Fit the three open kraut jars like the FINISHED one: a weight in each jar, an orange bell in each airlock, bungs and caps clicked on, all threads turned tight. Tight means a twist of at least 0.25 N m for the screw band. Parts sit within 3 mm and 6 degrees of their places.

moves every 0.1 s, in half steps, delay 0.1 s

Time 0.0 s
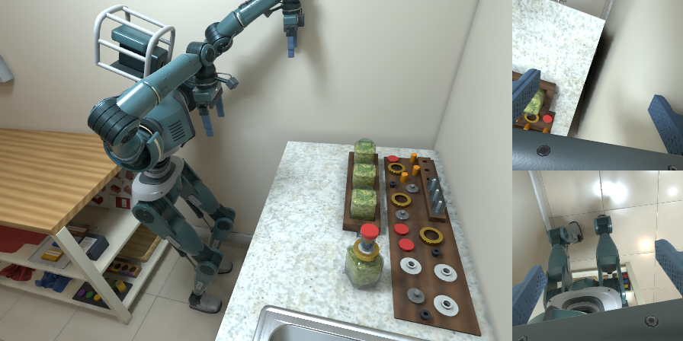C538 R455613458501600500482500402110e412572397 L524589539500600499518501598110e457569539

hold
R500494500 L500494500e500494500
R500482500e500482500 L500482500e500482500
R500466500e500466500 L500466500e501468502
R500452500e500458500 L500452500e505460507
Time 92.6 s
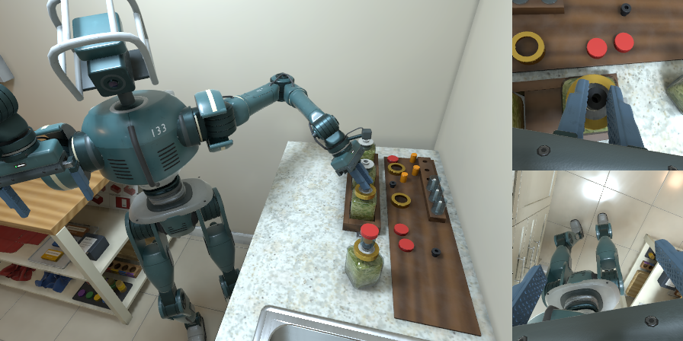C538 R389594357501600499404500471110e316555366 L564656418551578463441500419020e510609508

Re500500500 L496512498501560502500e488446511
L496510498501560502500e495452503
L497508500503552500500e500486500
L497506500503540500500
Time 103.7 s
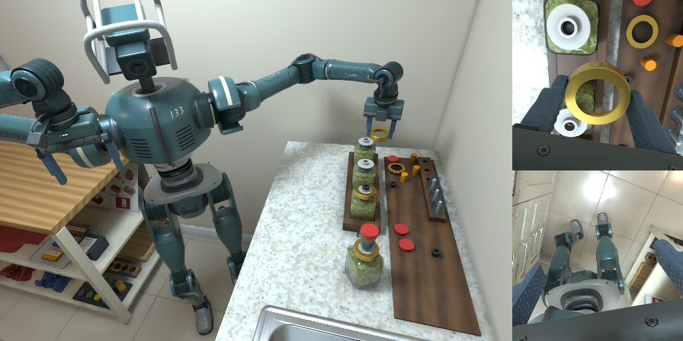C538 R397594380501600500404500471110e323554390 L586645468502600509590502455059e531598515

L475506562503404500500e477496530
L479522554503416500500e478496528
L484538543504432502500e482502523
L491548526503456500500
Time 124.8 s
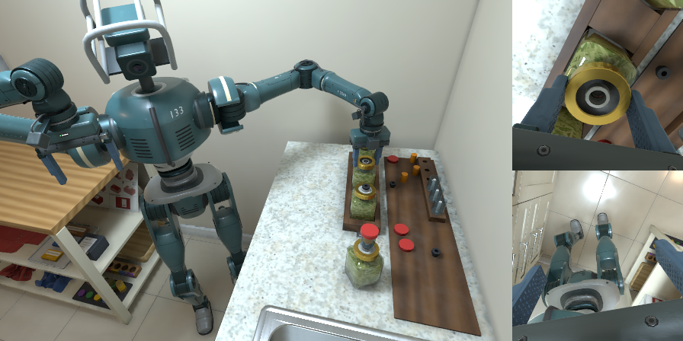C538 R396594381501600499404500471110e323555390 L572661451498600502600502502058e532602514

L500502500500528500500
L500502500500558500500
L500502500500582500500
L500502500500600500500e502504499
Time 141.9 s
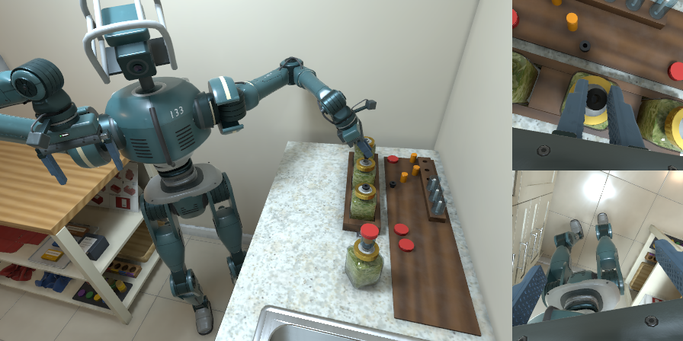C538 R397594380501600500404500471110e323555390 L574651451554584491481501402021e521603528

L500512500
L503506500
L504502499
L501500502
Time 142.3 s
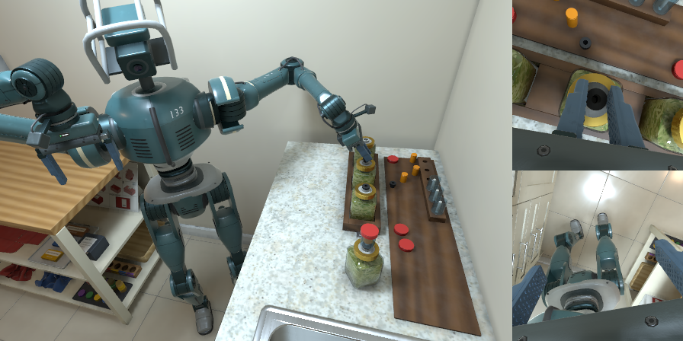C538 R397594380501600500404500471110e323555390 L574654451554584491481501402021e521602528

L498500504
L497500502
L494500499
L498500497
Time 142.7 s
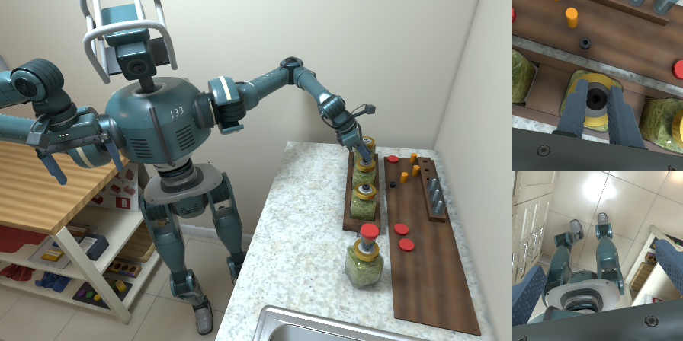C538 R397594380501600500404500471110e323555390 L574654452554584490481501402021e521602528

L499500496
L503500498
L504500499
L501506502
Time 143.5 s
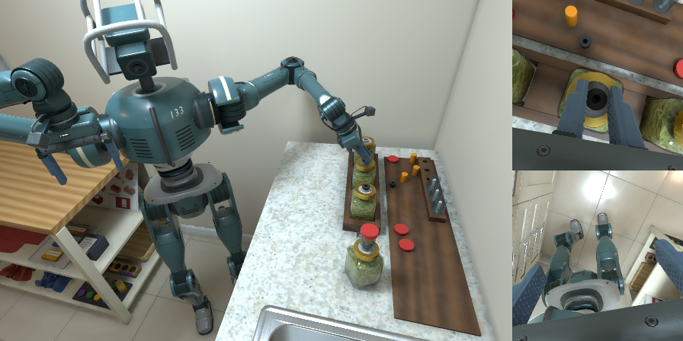C538 R397594380501600500404500471110e323555390 L574656451554584491481501402021e521602528

hold
hold
L499506498501518502500
L499508498501538502500e476504524
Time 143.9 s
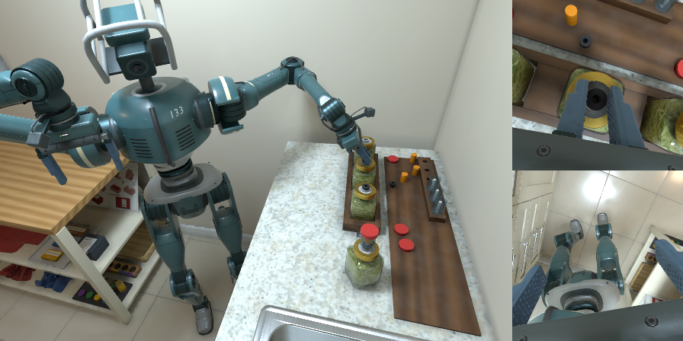C538 R397594380501600500404500471110e323555390 L574656451554584491481501402021e521602528

L498510497501560502500e462502534
L498512497501574502500e463496531
L498508497500568500500e472494522
L499506498500550500500e484498511
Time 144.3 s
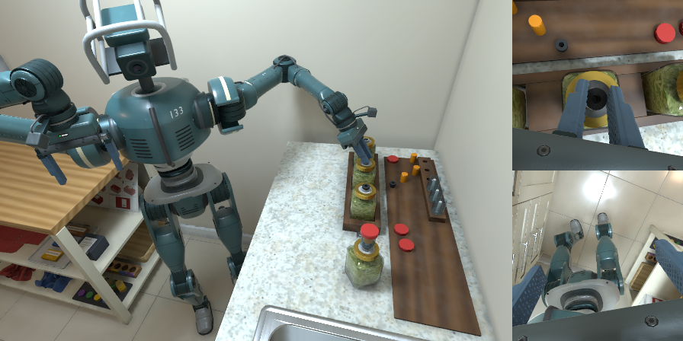C538 R396594381501600500404501471110e323555390 L573656450545584470444500417020e515602533

L499504498501528502500
L500504500
hold
hold
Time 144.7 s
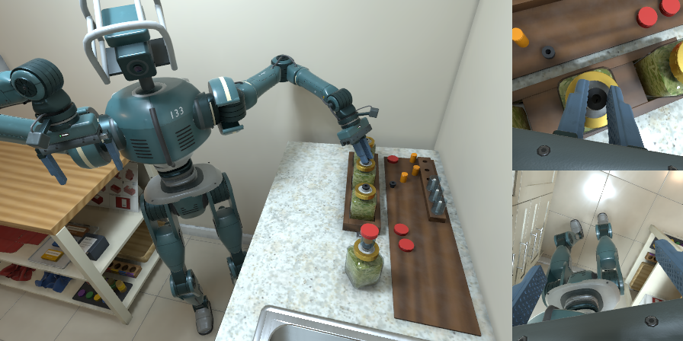C538 R396594380501600500404500471110e323555390 L573656450536584459426499433020e513602535

L500504500500516500500
L499506498500532500500
L497508500501550502500e503518500
L497510500503560500500e510526493
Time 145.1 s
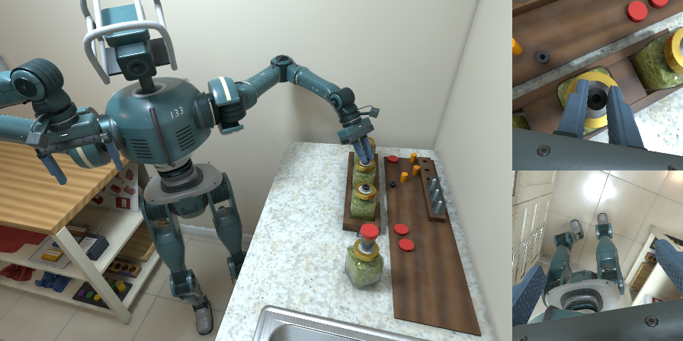C538 R396594381501600499404500471110e323555390 L573656450529584454417499445020e512602535

L497508500500556500500e510522493
L497504500500542500500e514520488
L499504498503522500500
hold
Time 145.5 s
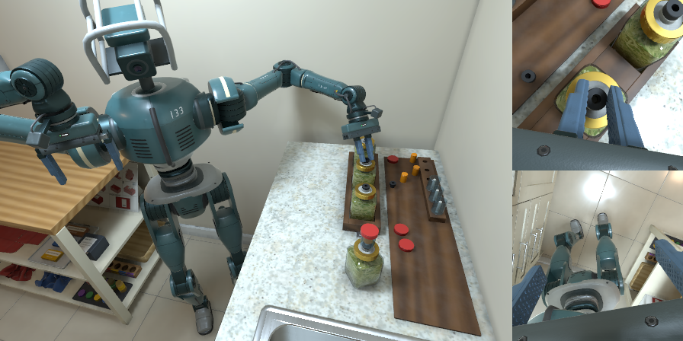C538 R397594380501600500404500471110e323555390 L572656449511583445403498478020e514607534

L500504500500502500500
hold
hold
L500500500
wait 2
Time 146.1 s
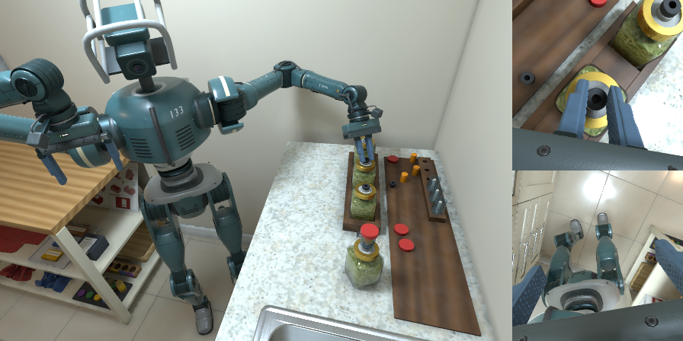C538 R397594380501600500404500471110e323555390 L572656449510583445402498479020e515607533

hold
L500500500500500500510
L500500500500500500509
hold
hold
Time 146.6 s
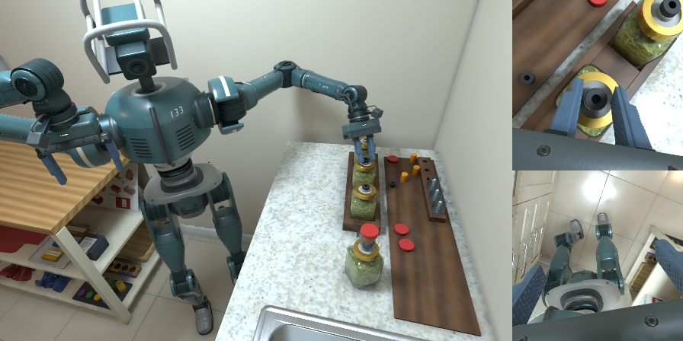C538 R397594380501600500404500471110e323555390 L572656449510583445402498479029e515607533

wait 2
L503476500502498499500
L507454500504492499505
L517454500510478503500
L531472503517460507500
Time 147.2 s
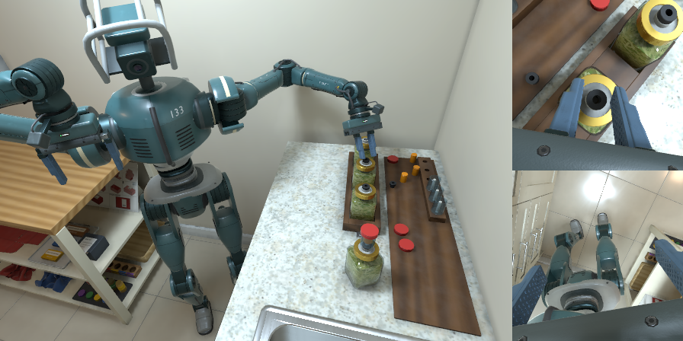C538 R397594380501600499404500471110e323554390 L573651449512584447403499477031e515605533

L551496506525438514500e543466460
L562516508530422518500e558470440
L565526509529414524500e565478425
L562532508528412529500e565496415
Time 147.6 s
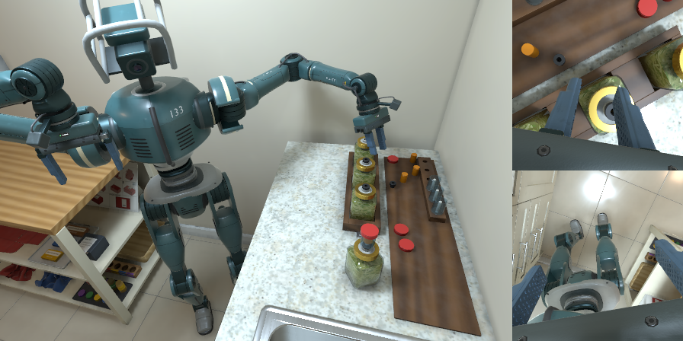C538 R397594381501600499404500471110e323555390 L583649451521593470421498439034e523598525

L556542507521412534500
L552556505516416533500
L541572503509432528500
L529582499505452521500
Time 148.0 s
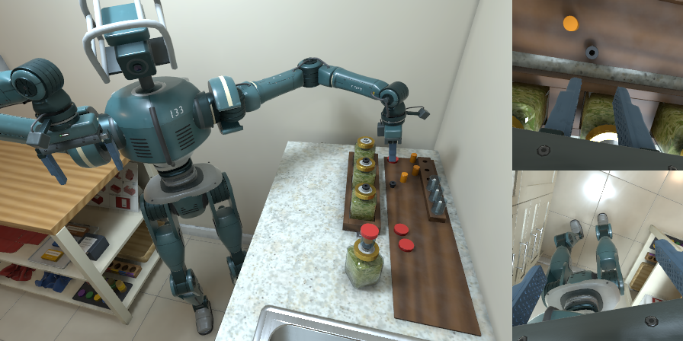C538 R397594380501600499404500471110e323554390 L595658452508600497473499404034e537599506

L516574501502472510500
L508556501502488503500
L503530500
hold
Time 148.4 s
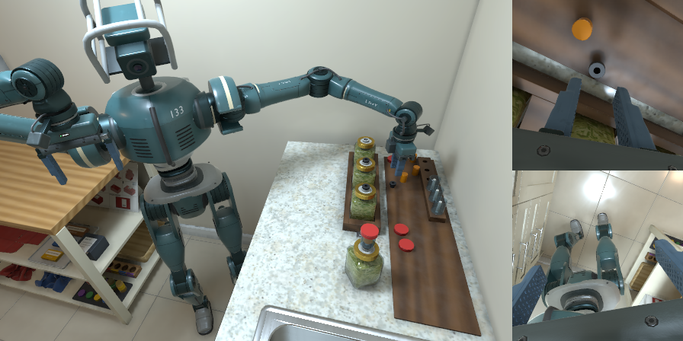C538 R397594380501600500404500471110e323554390 L599673452498600501497501400034e541603495

hold
hold
L498518501498500501496
L498538501
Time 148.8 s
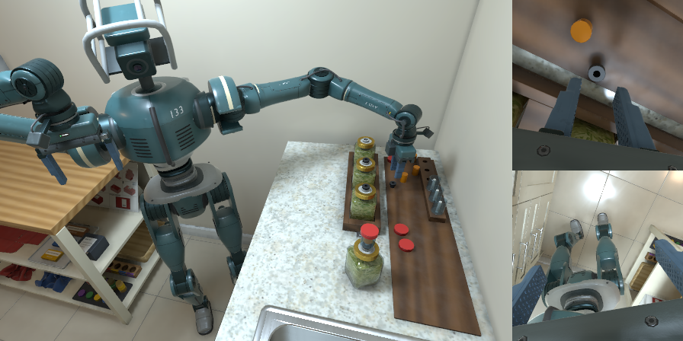C538 R397594380501600500404500471110e323554390 L599675452498600501497501400034e541603495

L500546500500500500500
L502544499
L500538500
L498528501
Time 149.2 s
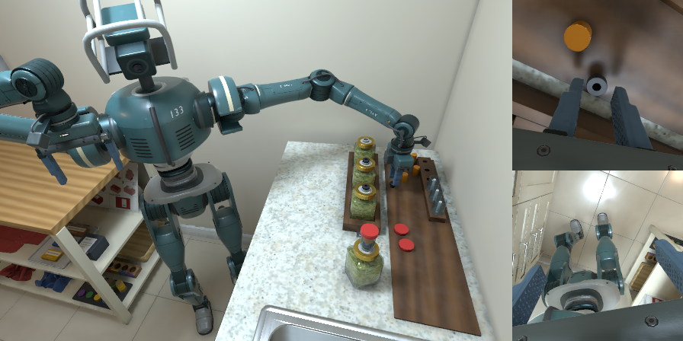C538 R397594380501600500404500471110e323554389 L599683452498600501498501400030e542604493

L500514503
L500504500
hold
L500500500500500500480
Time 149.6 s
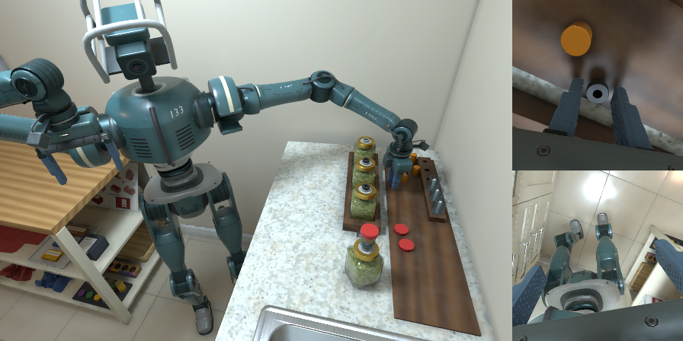C538 R397594380501600500404500471110e323554389 L599687453498600501498501400030e542605492

hold
hold
hold
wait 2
L502468499
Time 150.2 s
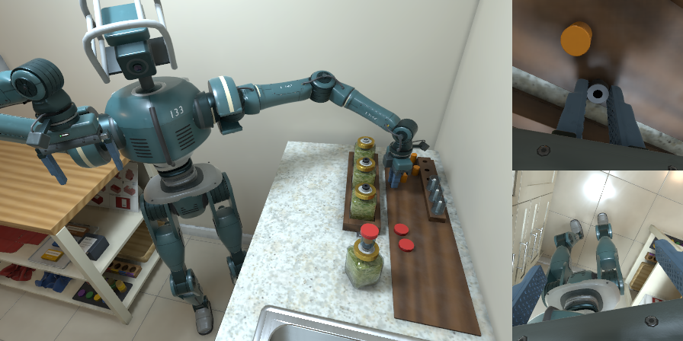C538 R397594380501600500404500471110e323554389 L599687453498600501498501400021e542605492

L502436499
L498410501
L495398503
L492394513500498500500
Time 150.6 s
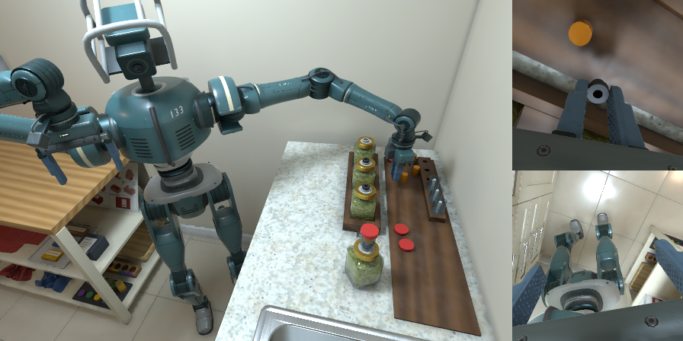C538 R397594380501600500404500471110e323554389 L599675452498600501498500400021e541603495

L487398526e489492537
L476412546500496500500
L464430564501492502500
L454452581501490502500
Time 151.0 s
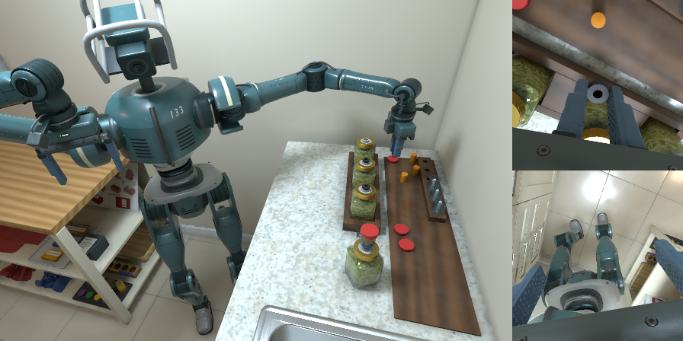C538 R397594380500600500404500471110e323555390 L597656456499600500498500400021e537600504

L449470587500490503500
L450488586498490501500e443490579
L455504578500492500500
L467520555501494502500
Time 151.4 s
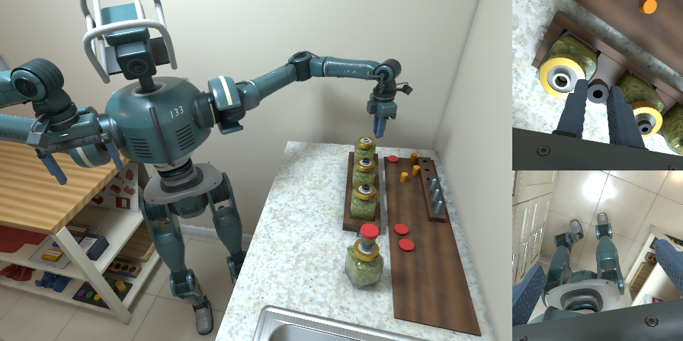C538 R397594380501600500404500471110e323554389 L586646475499600500506500400021e527596521

L482530530
L494522512
hold
hold
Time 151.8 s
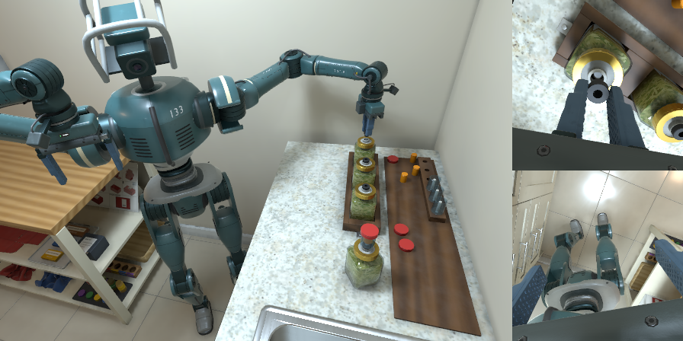C538 R397594380500600500404500471110e323554389 L581651484498600501509501400021e521596527

hold
L502512499
L502522499
L500520500
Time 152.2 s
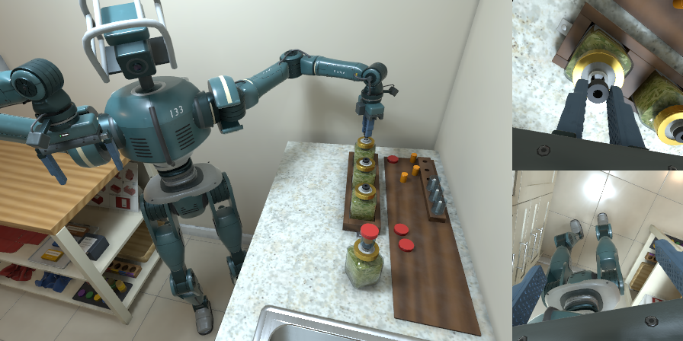C538 R397594380501600500404500471110e323554389 L581652484498600501509501400021e521596527

L500512500
L503506500
hold
L501500502
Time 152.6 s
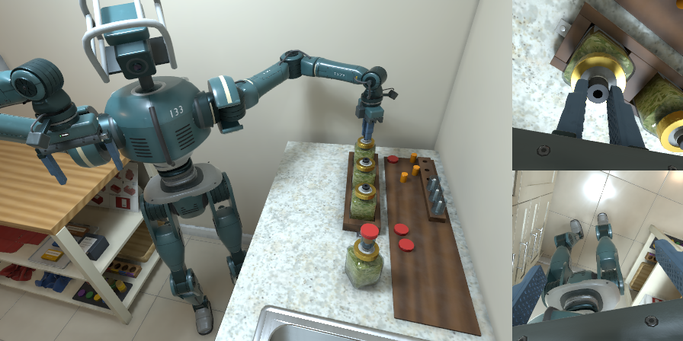C538 R396594380501600500404500471110e323554389 L581655484498600501509501400021e521596527

L500500503
L497500502
L496500498
L499500496
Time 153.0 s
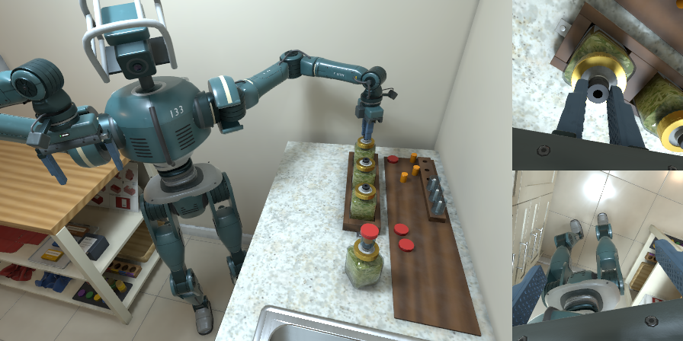C538 R397594380501600500404500471110e323554389 L581655484498600500509501400021e521596527

L502500496
L504500499
L506502501
L503506500
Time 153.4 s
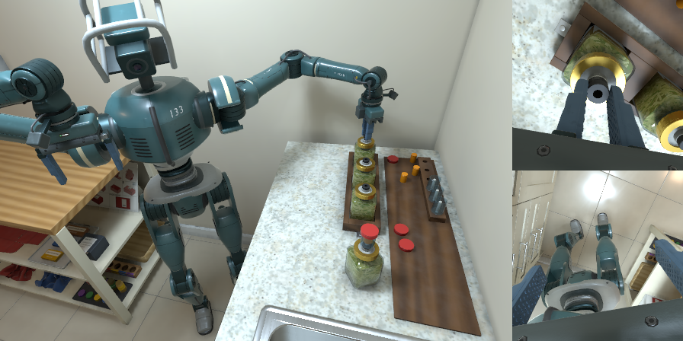C538 R397594380501600500404500471110e323554389 L581655484497600501509501400021e522596527

L500512500
L498514501
L500510500
L500504500
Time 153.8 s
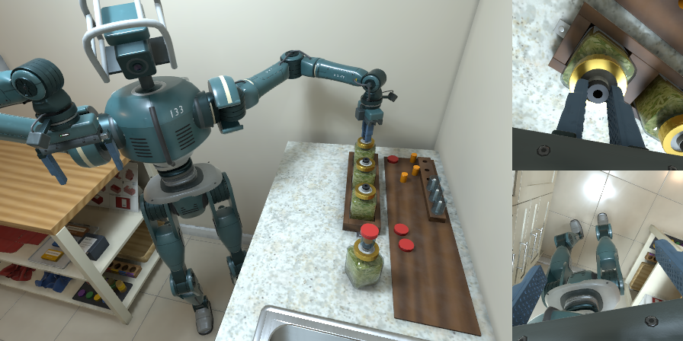C538 R397594380501600500404500471110e323554389 L581657484498600501509501400021e521596527

hold
hold
L500504500500518500500e502508499
L500506500500538500500
L500510500500560500500
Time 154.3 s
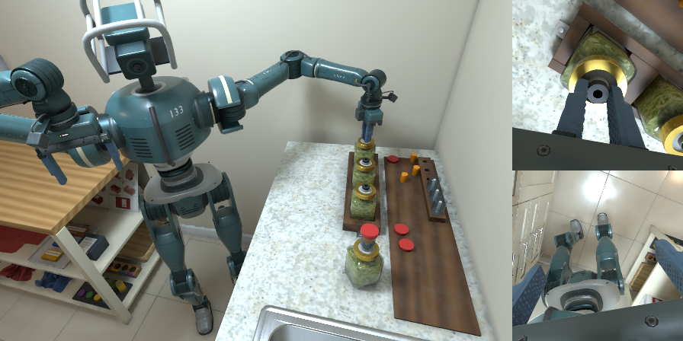C538 R397594380501600500404500471110e323555390 L581657484498600501505501400021e521597527

L500510500500574500500e502504499
L502508499500568500500e500506500
L502506499500550500500e500508503
L502504499501528502500
